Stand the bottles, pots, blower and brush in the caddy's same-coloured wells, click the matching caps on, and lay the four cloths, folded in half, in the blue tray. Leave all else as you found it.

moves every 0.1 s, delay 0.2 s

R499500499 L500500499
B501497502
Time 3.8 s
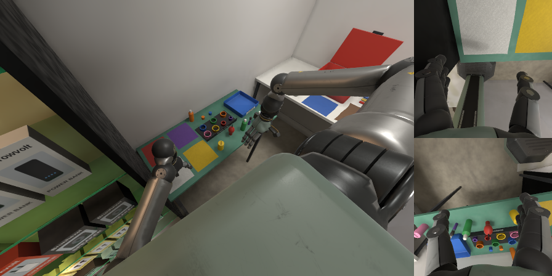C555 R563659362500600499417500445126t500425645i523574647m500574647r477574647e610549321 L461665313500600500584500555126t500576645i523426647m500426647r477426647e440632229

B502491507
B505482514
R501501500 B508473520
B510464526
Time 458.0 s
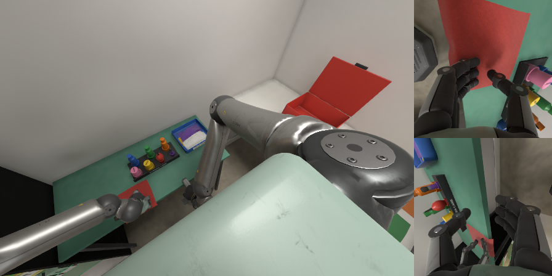C555 R472693307458574552537566435046t500467645i523531647m500531646r477531646e513588339 L418696295477591535451458576014t500517645i523486647m500485646r477486647e376591232

L524501514
L524502513
L524502513
L524501513r500494501
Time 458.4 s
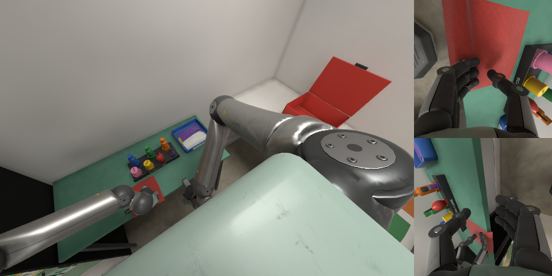C555 R472693307458574552537566435046t500467645i523531647m500531646r477531646e513588339 L427696300477591535452458577014t500517645i523485647m500485646r477486647e382595239

L524501513
L522502512r500494501
L518502509
L514502506r500494502
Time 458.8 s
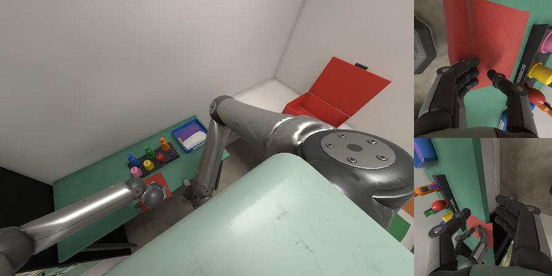C555 R472693307458574552537566435046t500467645i523531647m500531646r477531646e513588339 L435696306477591535452458577014t500517645i523485647m500485646r477485646e389599244

L510501504i500496501m500496502
hold
hold
hold
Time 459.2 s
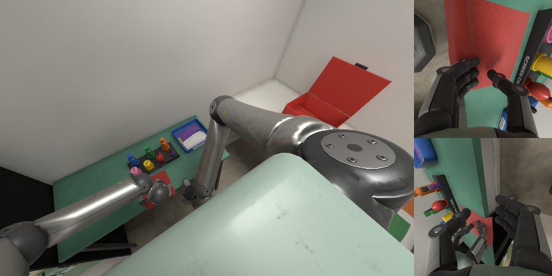C555 R472693307458574552537566435046t500467645i523531647m500531646r477531646e513588339 L439696308477591535452458577014t500517645i523485647m500485647r477485646e393602247

hold
R498501498500500501500 L503497500t500503500i500493500m500492501r500490502
R495503497 L503491500t500507500i500488500m500487501r500485501
R494503496 L500488498501500500500t500510500i500488499m500485500r500482500
R494503495 L498487495502500500500t500512500i500491500m500490499r500488499
R494503495 L495491487504500500500t500511500i500493500m500494499r500495499
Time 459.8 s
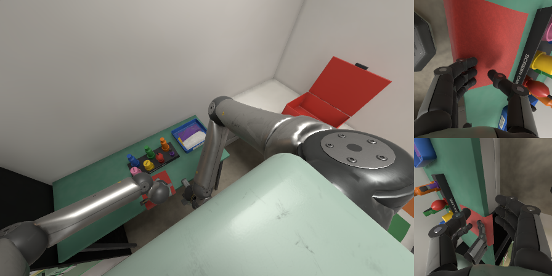C555 R471693307457574552536567435046t500467645i523531647m500531646r477531646e512588338 L440694308477591535452458577022t500519645i523479647m500479648r477478648e393602247

R494503495 L493496479506499500500i500496500m500498499r500500499
R494503495 L491499473507499501500i500498500r500502500
R494503495 L492499472508499501500
R494504495 L492499472508499501500r500501500
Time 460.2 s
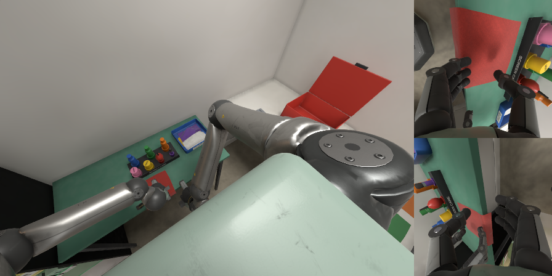C555 R468695305457574552536567435046t500467645i523531647m500531646r477531646e512591336 L438691303477589540451454574044t500531645i523470647m500469647r477467647e387600242

R494504495 L492499472508499500500
R494503496 L493501475507499500500
R495503497 L493504478506499501500
R497503497 L496507485505499501500e511491522
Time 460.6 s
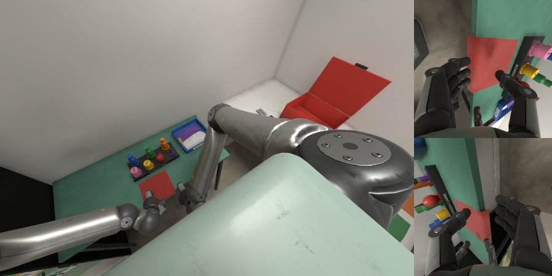C555 R465697303457574552536567435046t500467645i523531647m500531646r477531646e512593335 L434691292475583550451445568046t500533645i523469647m500469646r477469647e380590242

R497502497500500501500 L500508492503499501500e506506504
R497501497 L504509495502500501500e500521484
R497501497 L502509495502500501500e498530470
R496501496e502502499 L498511493503499502500e503537467
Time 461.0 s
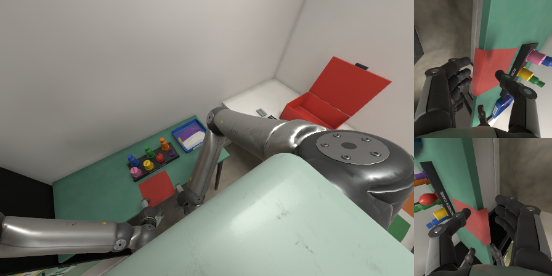C555 R463698302457574552536567435046t500467645i523531647m500531646r477531646e510595333 L432693285473579555451440563046t500533645i523469647m500469646r477469647e383585251

R495502496 L498514493504499503500e511536475
R495503497 L500515494504500503500e514529484
R495504496 L502512496504500502500e513522489
R494504496499500500500 L502507497e508514493
